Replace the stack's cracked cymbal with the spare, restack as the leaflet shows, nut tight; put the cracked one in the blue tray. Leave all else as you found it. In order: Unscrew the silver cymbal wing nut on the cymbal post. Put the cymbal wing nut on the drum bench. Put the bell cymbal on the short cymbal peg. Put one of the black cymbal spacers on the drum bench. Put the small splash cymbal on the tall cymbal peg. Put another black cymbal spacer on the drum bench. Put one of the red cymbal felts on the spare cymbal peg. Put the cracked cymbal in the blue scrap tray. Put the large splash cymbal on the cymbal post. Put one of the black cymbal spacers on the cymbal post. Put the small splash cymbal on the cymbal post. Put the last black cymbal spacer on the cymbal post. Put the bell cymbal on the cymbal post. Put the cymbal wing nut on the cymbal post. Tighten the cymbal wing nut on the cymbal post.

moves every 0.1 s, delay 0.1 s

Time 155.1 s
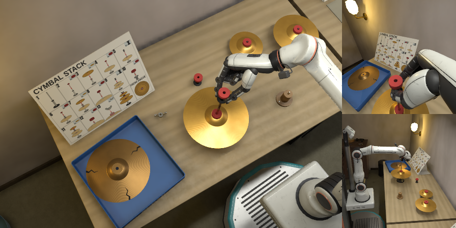C569 R542756364462579452420497560003t522548676i523581678m509564589r486561579l469559572e648715289

R501528500
R501530500
R501530500
R501530499
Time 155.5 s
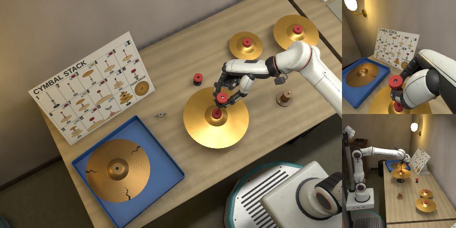C569 R542767364462579452420498559003t522548676i523581678m509564589r486561579l469559572e647715289

R501530499
R501530499
R501529500
R501527500
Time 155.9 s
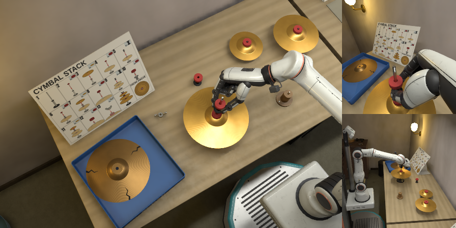C569 R542780364462579451420498559003t522548676i523581678m509564589r486561579l469559572e647715290

R501520500
R501512500
R501505500
hold
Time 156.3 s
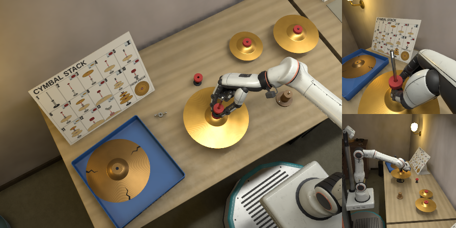C569 R542790364462579451420498559003t522548676i523581678m509564589r486561579l469559572e646715292

hold
Rt499506499i501493498
Rt500499500i500499500
Ri500501500
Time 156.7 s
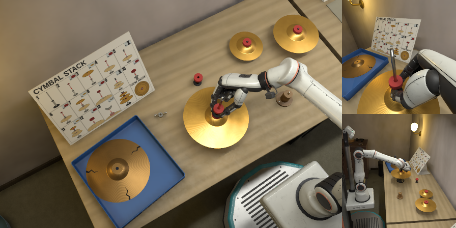C569 R542790364462579452420497560003t521548676i523581678m509564589r486561579l469559572e646715292

Rt500499500i500502500
Rt500498500i500503500
Rt500497500i499503500
Rt500491500i499510500m500499506r500500504l501498505
Rt500487500i499514500r500498505l500498505
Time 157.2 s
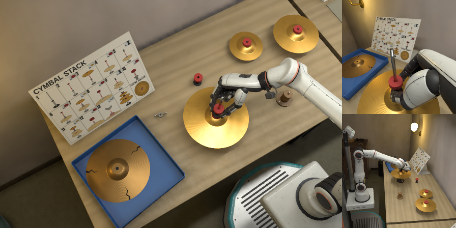C569 R542790364462579452420498560008t521545677i522584679m509564589r486561579l469559572e646715292

Ri499513500m500499510r500497510l501498508
Rt500496500m499500506l501498506
Rm499502505r500500505l500500504
Rm500500503r500500503l500500502
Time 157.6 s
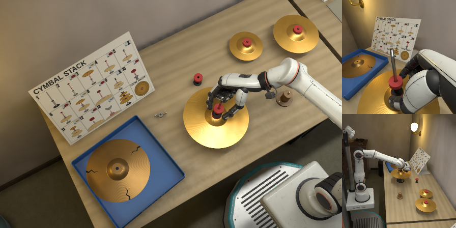C569 R542790364462579452420498560027t521533677i521599679m509562599r486558589l470556581e646715292

Rm500500503r500500503l500500502
Rm500500503
R503496502m500500503r500499502l501500502
R506489506l501499501
